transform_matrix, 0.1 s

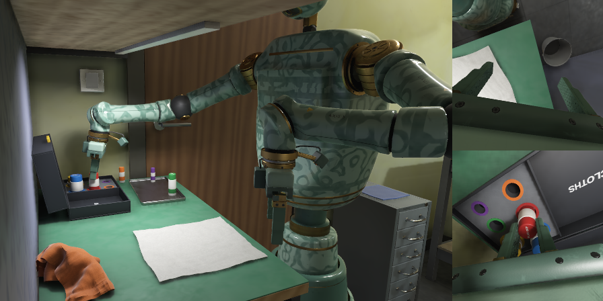R 565 -468 76, 16 -5 -99, 31 95 0, 28. L 347 250 127, 1 -1 -100, 55 84 0, 110. Base. Camera 764 761 404, -50 -84 -19, -86 50 3
right matrix: -0.939 0.308 0.155 0.565 0.304 0.951 -0.048 -0.468 -0.162 0.003 -0.987 0.076; gripper: 0.028
left matrix: -0.835 0.550 0.005 0.347 0.550 0.835 -0.007 0.250 -0.008 -0.003 -1.000 0.127; gripper: 0.110
base: 0.000 0.000 0.000

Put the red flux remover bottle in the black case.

right matrix: -0.939 0.308 0.151 0.564 0.305 0.951 -0.047 -0.468 -0.159 0.002 -0.987 0.070; gripper: 0.023
left matrix: -0.835 0.550 0.006 0.347 0.550 0.835 -0.007 0.250 -0.009 -0.003 -1.000 0.128
